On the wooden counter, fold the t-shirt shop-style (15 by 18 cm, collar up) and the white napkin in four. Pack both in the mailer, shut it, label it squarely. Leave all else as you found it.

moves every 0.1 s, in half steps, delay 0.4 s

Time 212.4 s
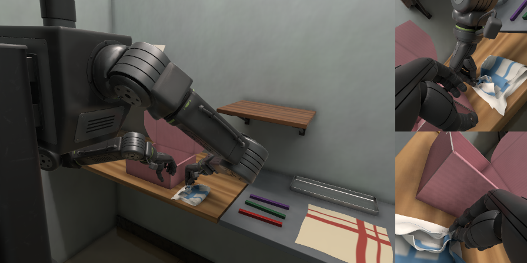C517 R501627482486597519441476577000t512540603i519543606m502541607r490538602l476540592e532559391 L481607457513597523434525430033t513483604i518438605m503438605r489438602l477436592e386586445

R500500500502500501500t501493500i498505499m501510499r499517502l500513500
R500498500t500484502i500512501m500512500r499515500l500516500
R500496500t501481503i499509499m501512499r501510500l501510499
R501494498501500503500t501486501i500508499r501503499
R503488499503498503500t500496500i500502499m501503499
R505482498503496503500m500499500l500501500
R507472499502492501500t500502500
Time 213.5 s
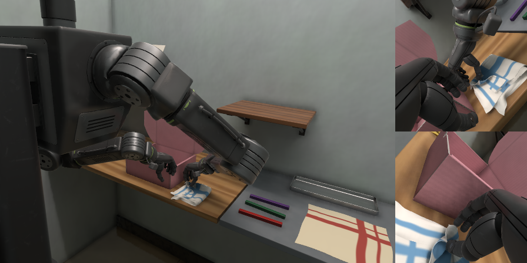C517 R501625483484597520441474576020t513523604i518556605m504556605r489555602l477556592e533559390 L481607457513597523434525430033t513483604i518438605m503438605r489438602l477436592e386586445

R516488481502480501500
R519494469503478503500e509494489
R522496457503476503500e509494482
R523498449503474503500
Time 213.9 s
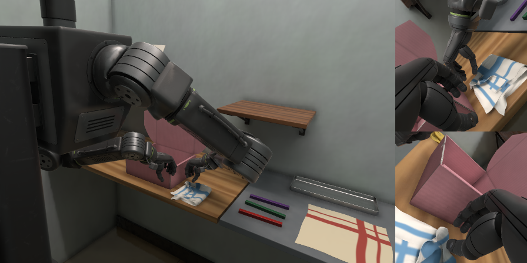C517 R503620482482596520436473571018t513524604i518555605m503554605r489555602l477557592e534558390 L481607457513597523434525430033t513483604i518438605m503438605r489438602l477436592e386586445

R523498443501474503500
R523500443501474503500
R520500446501476503500
R516500457501482503500
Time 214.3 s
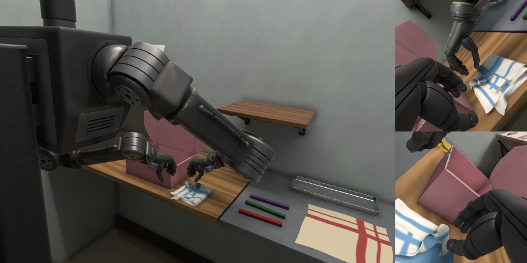C517 R506618478479596519428472564018t513524604i518555605m503554605r489555602l477557592e535557388 L481607457513597523434525430033t513483604i518438605m503438605r489438602l477436592e386586445

R511500468499486502500
R506502481
hold
hold
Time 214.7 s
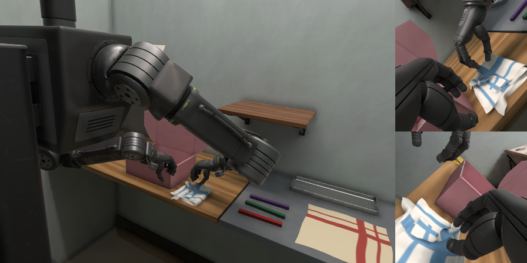C517 R509618470475595517421470553018t513524604i518555605m503554605r489555602l477557592e537556384 L481607457513597523434525430033t513483604i518438605m503438605r489438602l477436592e386586445

hold
hold
R500504506499500497500t500505500i500496500m500495500r500494500l500495500
R501510513498500495500
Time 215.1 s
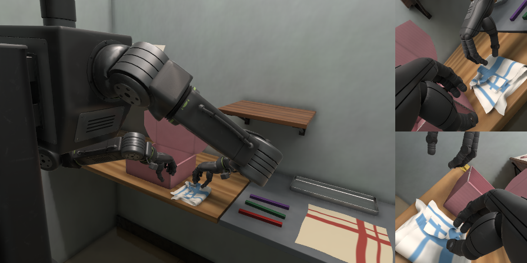C517 R511617466473595515418469548018t513524604i518555605m503554605r489555602l477557592e537556382 L481607457513597523434525430033t513483604i518438605m503438605r489438602l477436592e386586445

R504516523496500490500t500505500i500496500m500495500r500494500l500495500
R504520528495500487500t500504500i500495500m500496500l500496500
R502522527493500486500t500505498i500498499m500498499
R499524523494500489500t502518493i499491497m500495498
R497528518494500489500t500503499i500498500m500499500
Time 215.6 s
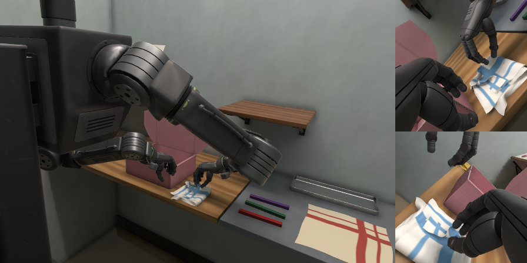C517 R511618467475596514417471548010t513528605i518551605m503550605r489550603l476553592e537556383 L481607457513597523434525430033t513483604i518438605m503438605r489438602l477436592e386586445

R493530512496500490500t501510496i499494498m500497499
R490528509497500492500t500501500i500498499m501500500
R488524508498500495500t500494503i500501501m500502501
R482518506t500496501i500500501m500501500
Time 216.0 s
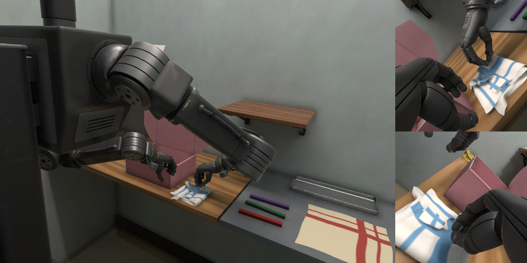C517 R512622471481597511416478549000t513538602i518546604m503546604r489547603l476549592e535556389 L481607457513597523434525430033t513483604i518438605m503438605r489438602l477436592e386586445

R479512504t500495502i500500501m500501501
R473506502
R470502501
R470500494e504496495
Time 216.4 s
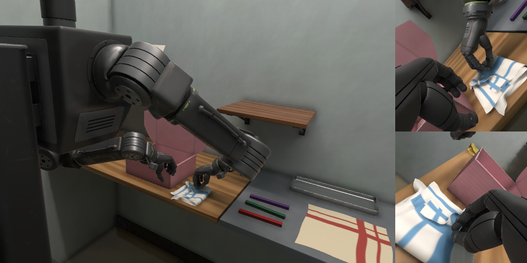C517 R511626472484598509415482549000t513535603i518547605m504546605r489547603l476549592e534557392 L481607457513597523434525430033t513483604i518438605m503438605r489438602l477436592e386586445

R470500490
R472498484502500501500
R470498479501500503500
R470498477502500505500
